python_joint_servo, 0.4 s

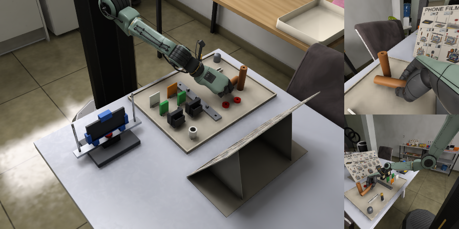R joints -51 11 67 37 -41 -2, 341 530 798, -41 40 -82, 71 70 -1, 9, tips 19 37 148, 21 78 150, 9 52 77, -14 50 70. Torso joints 760. Base. Camera 1455 265 1778, -70 3 -71, 4 100 1
arm.servo_j([-0.883, 0.190, 1.176, 0.652, -0.711, -0.039])
arm.gripper.move(0.009)
arm.move_thumb(0.019, 0.037, 0.148)
arm.move_index(0.021, 0.078, 0.150)
arm.move_middle(0.009, 0.052, 0.077)
arm.move_ring(-0.014, 0.050, 0.070)
torso.move(0.760)
base.move(0.000, 0.000, 0.000)

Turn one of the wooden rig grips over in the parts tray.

arm.servo_j([-0.882, 0.149, 1.478, 0.519, -0.931, 0.157])
arm.gripper.move(0.000)
arm.move_thumb(0.022, 0.056, 0.142)
arm.move_index(0.024, 0.059, 0.144)
arm.move_middle(0.009, 0.054, 0.076)
arm.move_ring(-0.014, 0.052, 0.067)
